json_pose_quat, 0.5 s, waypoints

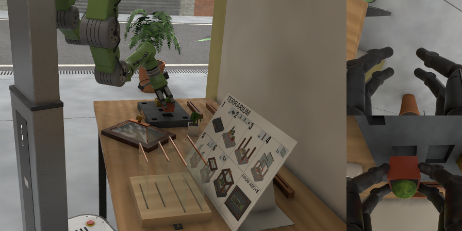R 452 -44 96, 41 -15 -90, 33 94 -1, 39, tips 19 -28 146, 18 27 146, -18 28 146, -18 -28 146. L 380 507 202, 0 0 -100, -5 100 0, 33, tips 18 25 146, 18 -24 147, -18 -24 147, -18 25 147. Base. Camera -525 -1392 672, 56 75 -36, 81 -58 6
{"right": {"position": [0.452, -0.044, 0.096], "rotation": [0.220, 0.165, 0.961, -0.041], "gripper": 0.039, "thumb": [0.019, -0.028, 0.146], "index": [0.018, 0.027, 0.146], "middle": [-0.018, 0.028, 0.146], "ring": [-0.018, -0.028, 0.146]}, "left": {"position": [0.380, 0.507, 0.202], "rotation": [0.001, 0.025, -1.000, 0.002], "gripper": 0.033, "thumb": [0.018, 0.025, 0.146], "index": [0.018, -0.024, 0.147], "middle": [-0.018, -0.024, 0.147], "ring": [-0.018, 0.025, 0.147]}, "base": [0.000, 0.000, 0.000]}

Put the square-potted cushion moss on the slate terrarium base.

{"right": {"position": [0.453, -0.043, 0.075], "rotation": [0.220, 0.169, 0.960, -0.043], "gripper": 0.025, "thumb": [0.019, -0.011, 0.141], "index": [0.018, 0.003, 0.137], "middle": [-0.018, 0.004, 0.138], "ring": [-0.018, -0.003, 0.138]}, "left": {"gripper": 0.034, "thumb": [0.018, 0.026, 0.147], "index": [0.018, -0.025, 0.147], "middle": [-0.018, -0.025, 0.147]}}
